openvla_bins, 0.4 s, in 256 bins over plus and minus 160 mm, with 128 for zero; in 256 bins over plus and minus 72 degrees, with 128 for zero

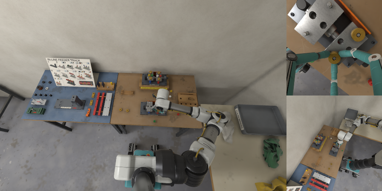R 135 131 1141, 0 46 89, 98 -16 8, 22, tips 0 -17 198, 15 9 199, -15 9 199. Base. Camera 1171, 0 -45 -89

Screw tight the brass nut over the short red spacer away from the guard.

128 128 128 128 122 116 33 128 115 133 145 138 135 110 139 135 128 128 128
